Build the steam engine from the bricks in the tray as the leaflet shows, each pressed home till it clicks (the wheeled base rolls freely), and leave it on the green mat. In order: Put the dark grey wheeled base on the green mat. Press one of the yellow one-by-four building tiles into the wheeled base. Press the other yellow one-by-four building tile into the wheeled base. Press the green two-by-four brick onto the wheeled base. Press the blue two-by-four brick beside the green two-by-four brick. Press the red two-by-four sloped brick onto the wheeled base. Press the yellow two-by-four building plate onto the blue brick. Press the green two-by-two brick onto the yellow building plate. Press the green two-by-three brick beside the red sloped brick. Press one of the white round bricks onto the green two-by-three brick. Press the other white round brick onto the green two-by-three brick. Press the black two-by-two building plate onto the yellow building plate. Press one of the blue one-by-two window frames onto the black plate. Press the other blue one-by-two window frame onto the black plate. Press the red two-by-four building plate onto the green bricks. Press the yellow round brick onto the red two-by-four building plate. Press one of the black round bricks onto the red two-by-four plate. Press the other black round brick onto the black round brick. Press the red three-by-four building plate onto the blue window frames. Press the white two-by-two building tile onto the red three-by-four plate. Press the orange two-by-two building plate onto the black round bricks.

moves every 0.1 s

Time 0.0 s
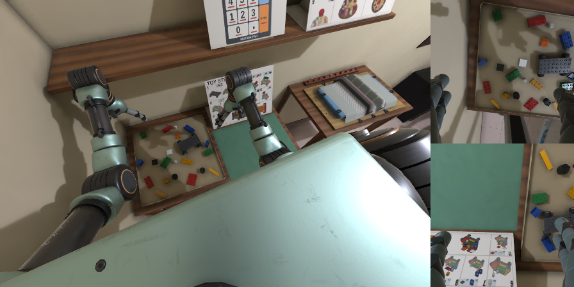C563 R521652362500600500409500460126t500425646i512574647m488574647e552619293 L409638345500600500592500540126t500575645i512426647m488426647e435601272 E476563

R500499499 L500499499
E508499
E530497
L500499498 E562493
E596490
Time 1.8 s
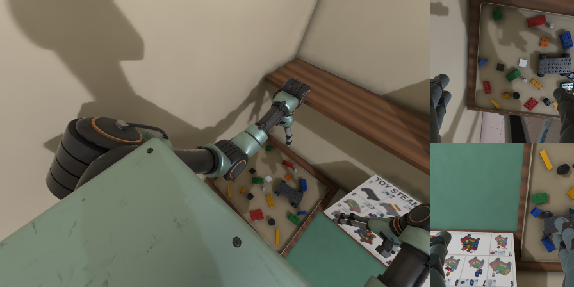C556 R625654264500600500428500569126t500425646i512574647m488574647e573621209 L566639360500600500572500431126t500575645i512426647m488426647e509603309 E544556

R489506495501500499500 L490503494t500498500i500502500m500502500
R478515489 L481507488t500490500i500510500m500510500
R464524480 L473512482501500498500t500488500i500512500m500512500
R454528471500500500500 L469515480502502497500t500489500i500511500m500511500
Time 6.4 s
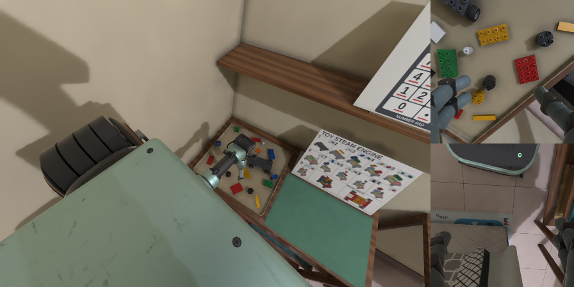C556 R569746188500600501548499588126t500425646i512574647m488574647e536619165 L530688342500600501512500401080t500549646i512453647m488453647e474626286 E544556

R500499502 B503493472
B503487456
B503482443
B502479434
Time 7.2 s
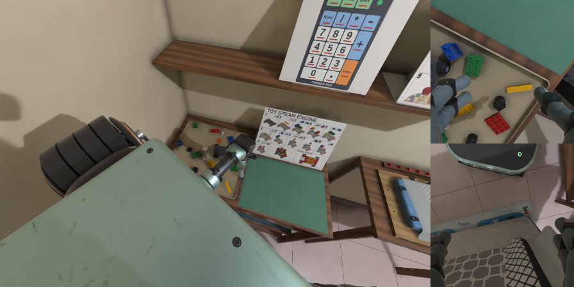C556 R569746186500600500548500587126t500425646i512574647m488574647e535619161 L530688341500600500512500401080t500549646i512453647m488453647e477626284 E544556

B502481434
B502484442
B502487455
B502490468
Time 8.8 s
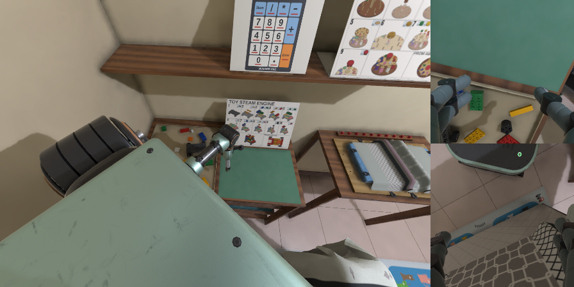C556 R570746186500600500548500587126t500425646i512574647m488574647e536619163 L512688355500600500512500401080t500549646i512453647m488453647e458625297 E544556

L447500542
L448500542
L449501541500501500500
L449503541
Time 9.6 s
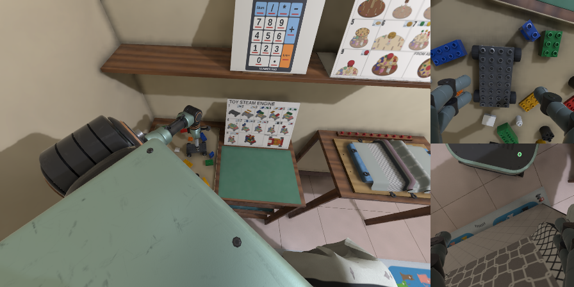C556 R570746186500600500548500587126t500425646i512574647m488574647e537619163 L474692386501600499511499401080t500549646i512453647m488453647e438611320 E544556

L491510506
L497503501501500501500
hold
hold
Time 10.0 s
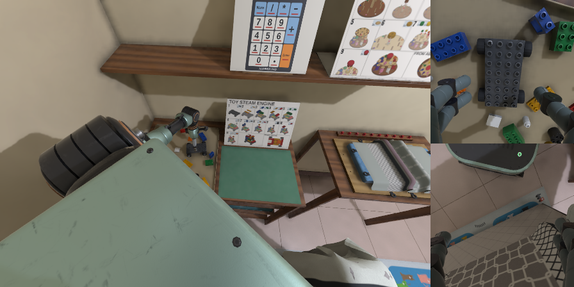C556 R570746186500600500548500587126t500425646i512574647m488574647e536619163 L471696389500600500511500401080t500549646i512453647m488453647e439611321 E544556

hold
hold
L501508499
L501518498
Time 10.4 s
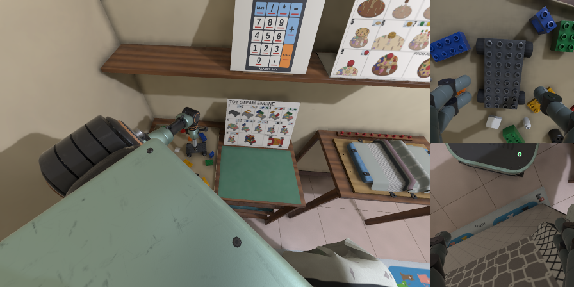C556 R570746186500600500548500587126t500425646i512574647m488574647e537619163 L471698389500600500511500401080t500549646i512453647m488453647e440611321 E544556

L500526498
L500530499
L500526499
L500518499
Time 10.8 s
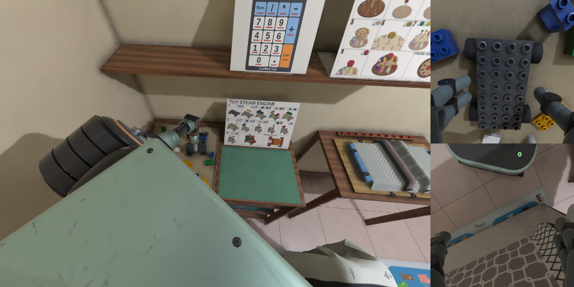C556 R570746186500600500548500587126t500425646i512574647m488574647e536619163 L471709389500600500511500401080t500549646i512453647m488453647e448612323 E544556

L500509499
hold
hold
hold
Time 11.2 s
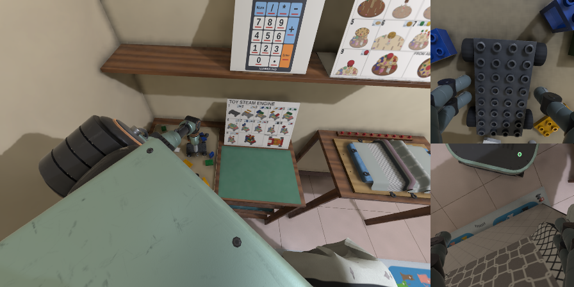C556 R570746186500600500548500587126t500425646i512574647m488574647e536619163 L471711389500600500511500401080t500549646i512453647m488453647e451612323 E544556

L499499499
Lt500495500i500503500m500503500
Lt500487500i500511500m500511500
Li500511500m500511500
Lt500489500i500511500m500511500
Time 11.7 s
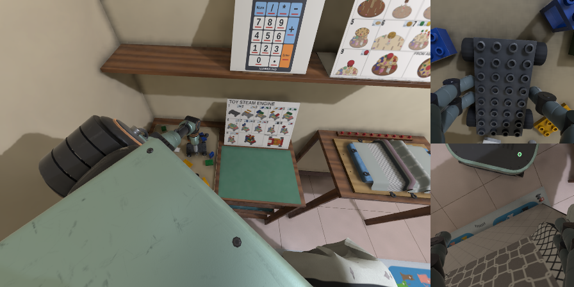C556 R570746186500600500548500587126t500425646i512574647m488574647e536619163 L471711389500600500511500401065t500541646i512459647m488459647e450612323 E544556

Lt500498499i500502499m500502499
Lt500492498i500506499m500506499
Lt500485497i500510498m500511498
Lt500484497i500512498m500512498
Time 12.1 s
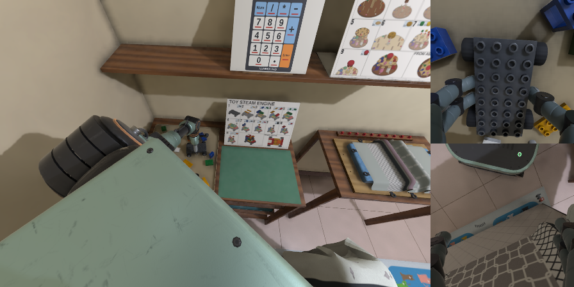C556 R570746186500600500548500587126t500425646i512574647m488574647e536619163 L471711389500600500511500401059t500538645i512462646m488462647e450612323 E544556

L500497499t500482497i500514498m500514498
L500488500i500514498m500514498
L501477499500501500500
L509468493500507500500
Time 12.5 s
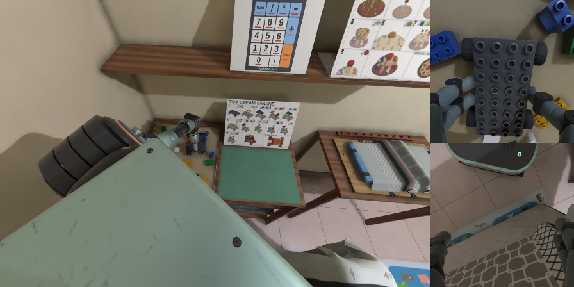C556 R570746186500600500548500587126t500425646i512574647m488574647e536619163 L471705389500600500509500400058t500537645i512462646m488462646e447612322 E544556

L519466484500514500500
L530475476500522500500
L537486471500530500500
L541494470500536500500
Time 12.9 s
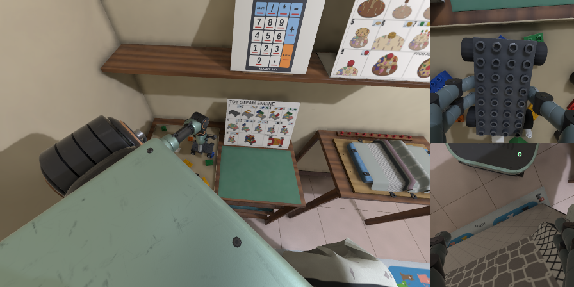C556 R570746186500600500548500587126t500425646i512574647m488574647e537619163 L484697379500600501474501403058t500537645i512462646m488462646e443615315 E544556

L541496471500539500500
L539498472499539500500
L537499472499540500500
L537499472499541499500
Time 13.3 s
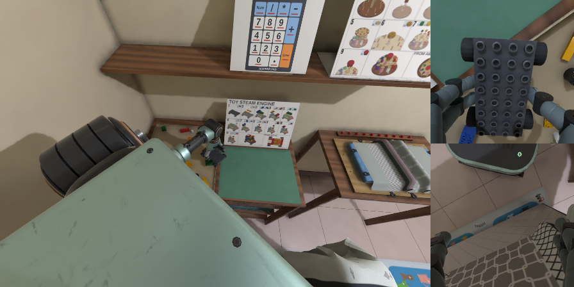C556 R570746186500600500548500587126t500425646i512574647m488574647e536619163 L498696369500600500431500427058t500537645i512462646m488462646e451621307 E544556

L537499472500540500500
L539499471500539500500
L539500471500537500500
L537500472500533500500
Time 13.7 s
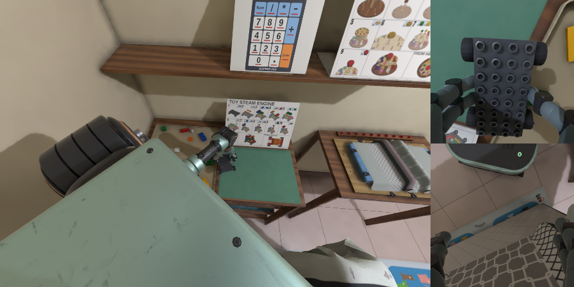C556 R570746186500600500548500587126t500425646i512574647m488574647e536619163 L516696356500600500402500480058t500537645i512462646m488462646e462624299 E544556

L534501473500528500500
L529503478500521500500
L521504484500513500500
L511502492500506499500
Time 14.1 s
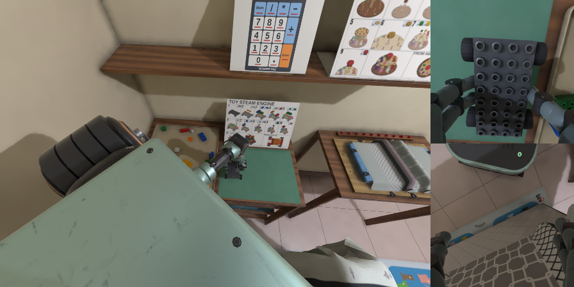C556 R569746186500600500548500587126t500425646i512574647m488574647e536619163 L527698348500600500400500507058t500537645i512462646m488462646e472625292 E544556

L503500497500502499500
hold
hold
L498508500
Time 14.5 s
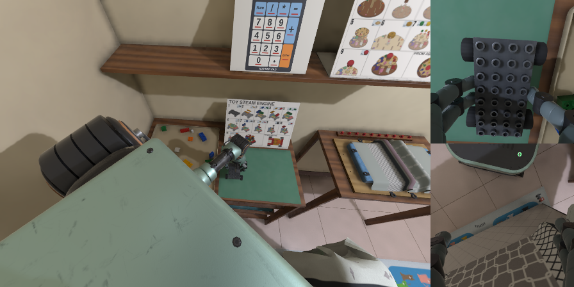C556 R570746186500600500548500587126t500425646i512574647m488574647e536619163 L527698348500600500400500508058t500537645i512462646m488462646e473625291 E544556

L498517500
L498523500
L498523500
L498523500501500500500
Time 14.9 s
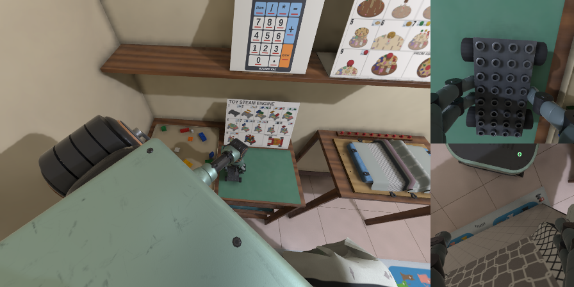C556 R569746186500600500548500587126t500425646i512574647m488574647e536619163 L527707348500600500400500507058t500537645i512462646m488462646e474624293 E544556

L498519500
L499510499
hold
hold
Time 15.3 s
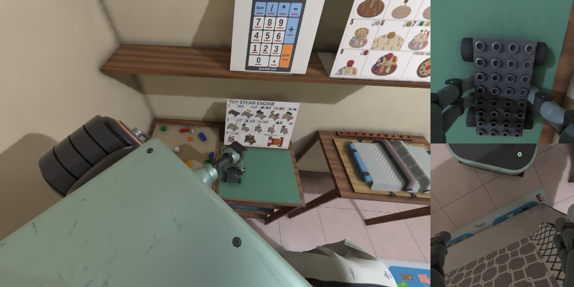C556 R570746186500600500548500587126t500425646i512574647m488574647e536619163 L527712349500600501400500507058t500537645i512462646m488462646e476624295 E544556

hold
hold
Lt500488498i500510499m500510499
L499499499t500496500i500503500m500503500
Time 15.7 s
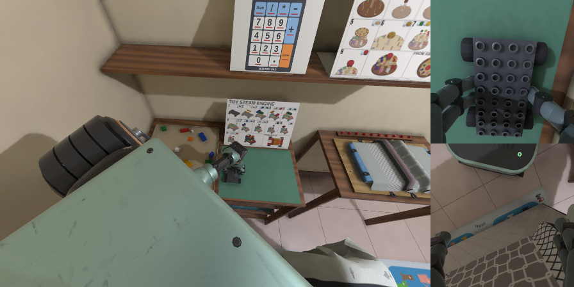C556 R570746186500600500548500587126t500425646i512574647m488574647e536619163 L527712349500600501400500507059t500538645i512462646m488462646e475624294 E544556

Lt500501500i500499500m500499500
L498499499t500502500i500498500m500498500
L498498500t500503500i500497500m500497500
L499496500t500505500i500496500m500496500
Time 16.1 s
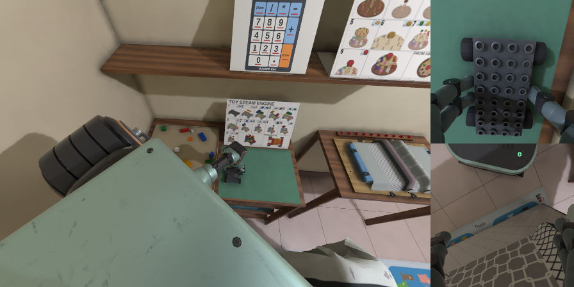C556 R569746186500600500548500587126t500425646i512574647m488574647e536619163 L526711348500600501400500507065t500541645i512459647m488459647e475624294 E544556

L499490500t500505500i500496500m500496500
L499484499i500498500m500498500
L499478499
L499478499
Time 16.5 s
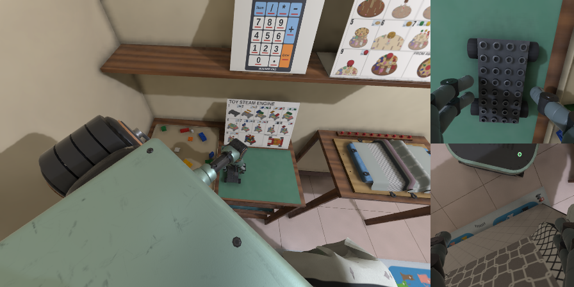C556 R570746186500600500548500587126t500425646i512574647m488574647e536619163 L526705348500600501400500507071t500545645i512457647m488456647e473625293 E544556

L500485500
L499494500
hold
hold
hold
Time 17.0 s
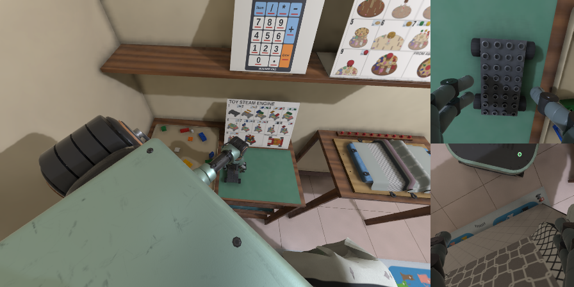C556 R569746186500600500548500587126t500425646i512574647m488574647e536619163 L526702348500600501400500507071t500545645i512457647m488456647e473625292 E544556

Lt500505501i500495501m500495501
Lt500511503i500485502m500486502
Lt500524501i500480501m500481501
Lt500523500i500476499m500476499
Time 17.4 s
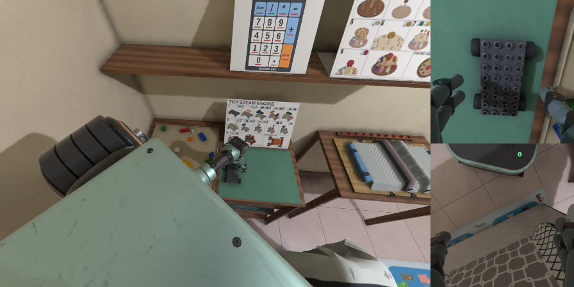C556 R570746186500600500548500587126t500425646i512574647m488574647e536619163 L526702349500600501400500507106t500563648i512439649m488440649e473625292 E544556

Lt500517498i500483498m500482498
Lt500508498
Lm500497499
hold
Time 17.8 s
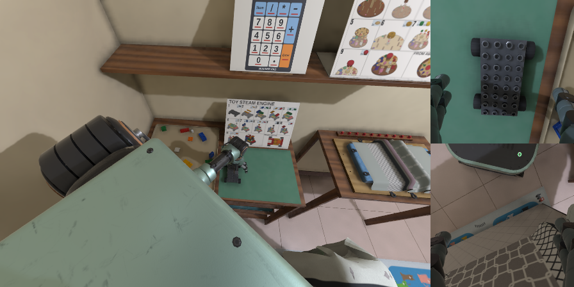C556 R570746186500600500548500587126t500425646i512574647m488574647e536619163 L526702349500600501400500507126t500574646i512426647m488426647e473625292 E544556

L499499499500498500500t500496500i500504500m500504500
L495496498500490500500t500488500i500512500m500512500
L489493496500479500500m500512500
L483493494500465500500t500491499i500510499m500511499
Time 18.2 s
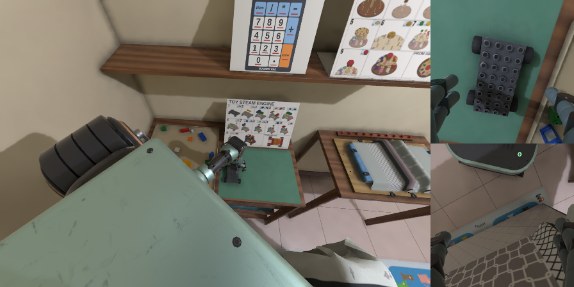C556 R569746186500600500548500587126t500425646i512574647m488574647e536619163 L523701348500600501401500487108t500563646i512438647m488439647e471625291 E544556

L479495493500454499500t500493499i500511499m500511499
L478497493500449499500t500494500i500511500m500511500
L479498493500447500500t500494500i500512500m500513500
L481499494500445500500t500493500i500513496m500513495
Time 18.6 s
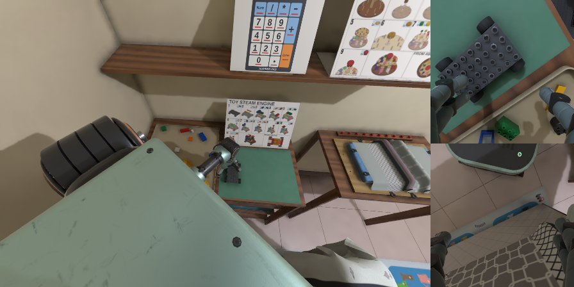C556 R570746186500600500548500587126t500425646i512574647m488574647e536619163 L515700345500600501434501425086t500556646i512452646m488453646e463626288 E544556

L482499494500444500500t500492500i500512492m500512491
L483499495500445499500t500492500i500514485m500513485
L483499495500446499500t500491497i500512488m500511489
L483500494500446500500t500491494i500511493m500511494
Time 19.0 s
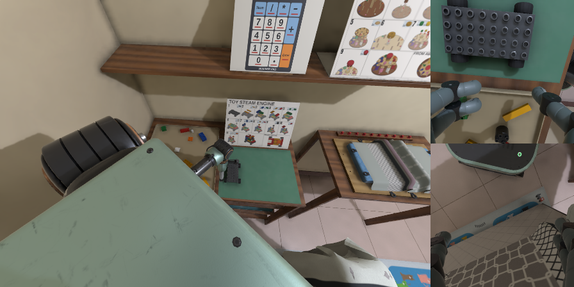C556 R570746186500600500548500587126t500425646i512574647m488574647e536619163 L509699343500600501506501400058t500545644i512470632m488470632e456626286 E544556

L483499494500445500500t500491490i500510498m500510498
L484500494500445500500t500487486i500506499m500506499
L484500495500445499500t500489490i500505500m500505500
L483499495500446499500t500492495i500503500m500503500
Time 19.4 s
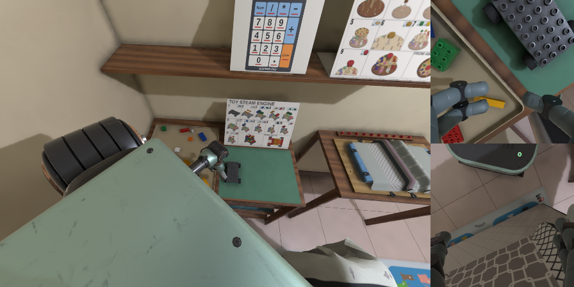C556 R570746186500600500548500587126t500425646i512574647m488574647e536619163 L502700341500600501574501433035t500530630i512478631m488478631e449626284 E544556

L482499494499445500500t500494499i500502500m500502500
L482499494499446500500t500495500
L480500494500446500500t500496500
L479500493500447500500t500495499i500502499m500502499
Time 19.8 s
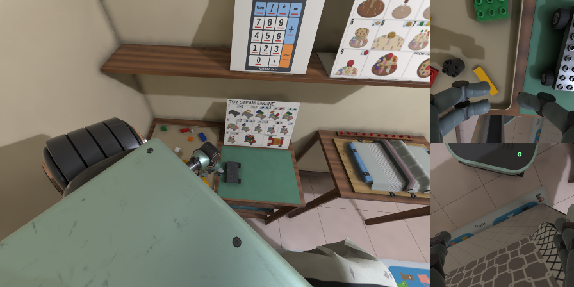C556 R570746186500600500548500587126t500425646i512574647m488574647e536619163 L494699338500600500600500502028t500524630i512479631m488479631e441624283 E544556

L480500493500452500500t500497500i500500499m500500499
L482499494500461500500t500498499i500502499m500502499
L484500495500471500500t500500501i500499500m500499500
L491500497500484500500t500500501m500499501
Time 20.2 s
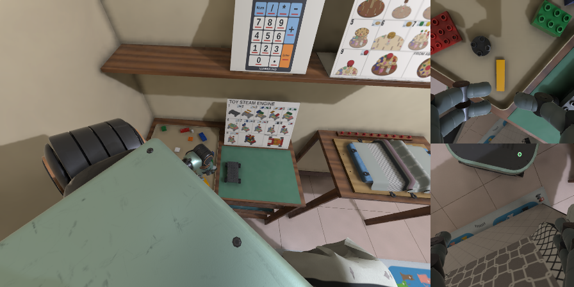C556 R570746186500600500548500587126t500425646i512574647m488574647e536619163 L487700336500600500586500551025t500522630i512480630m488480630e433622282 E544556

Lt500501500
hold
hold
hold
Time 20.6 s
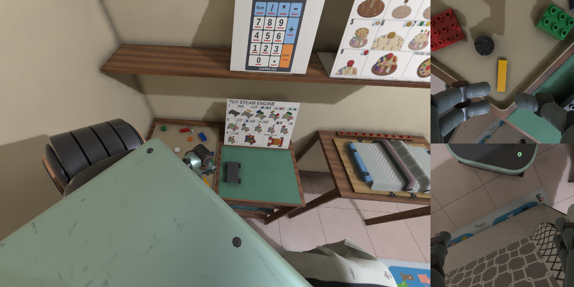C556 R570746186500600500548500587126t500425646i512574647m488574647e536619163 L487700336500600500585500552027t500523629i512479630m488479631e432621282 E544556

L499511498t500499500
L499523496
L500534497
L500538499
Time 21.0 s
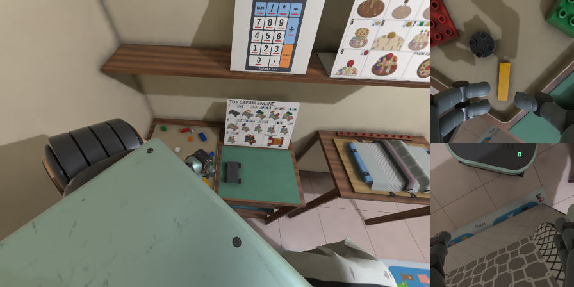C556 R570746186500600500548500587126t500425646i512574647m488574647e537619163 L487710335500600500585500552026t500522629i512479630m488479631e436623281 E544556

L500533499
L500524500
L500512500
hold
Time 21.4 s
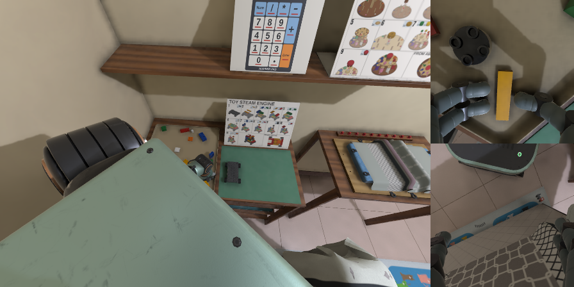C556 R570746186500600500548500587126t500425646i512574647m488574647e536619163 L487719335500600500585500552026t500522629i512479630m488479631e441624281 E544556

hold
hold
L500500499
L500501500
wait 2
Lt500496500i500504500m500504500
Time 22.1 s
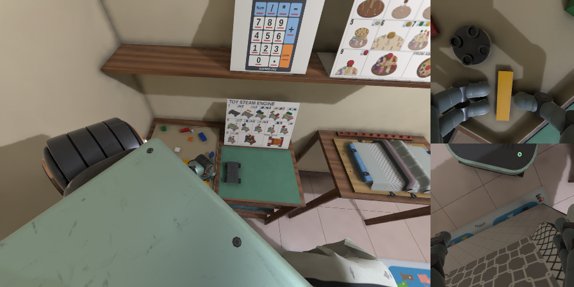C556 R570746186500600500548500587126t500425646i512574647m488574647e536619163 L487719335500600500585500552025t500521629i512479630m488479630e441624282 E544556

Lm500505500
Lt500496500i500504500
Lt500497500i500504500m500505500
Li500504500m500505500
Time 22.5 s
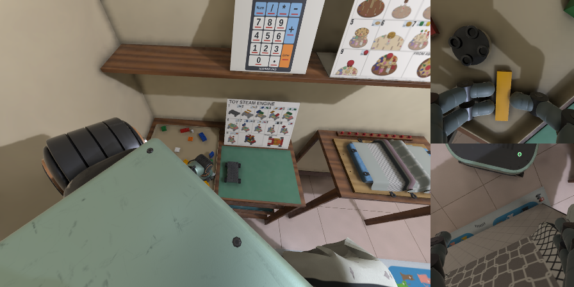C556 R570746186500600500548500587126t500425646i512574647m488574647e536619163 L487719335500600500585500552017t500517629i512484630m488484630e441624281 E544556

Lt500497500i500504500m500505500
Lt500497500i500504500m500505500
Lt500501500i500500501m500500501
Lt500499499i500501499m500502499
Lt500495497i500504498m500504498
Lt500493496i500505497m500505497
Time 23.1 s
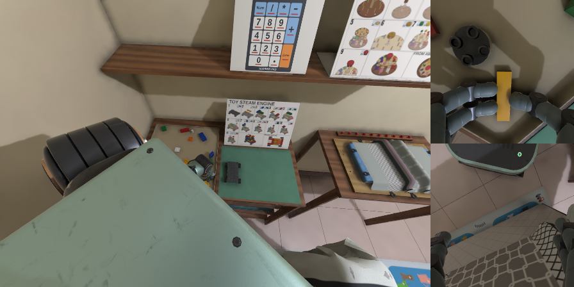C556 R570746186500600500548500587126t500425646i512574647m488574647e536619163 L487719335500600500585500552011t500516629i512487630m488488630e441624281 E544556

L500497500
L500493499t500493497i500506498m500506498
L500486500500503500500i500505498
L501479500500510500500t500492496i500505498m500506497
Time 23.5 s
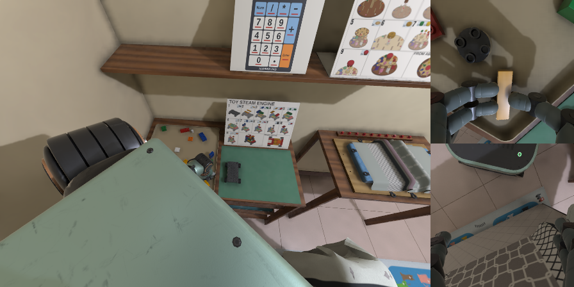C556 R570746186500600500548500587126t500425646i512574647m488574647e536619163 L487715335500600500587500550010t500515629i512488630m488488631e440624281 E544556

L505474502500525500500m500507497
L511474502500539500500
L516478504500547500500
L520484505500549500500
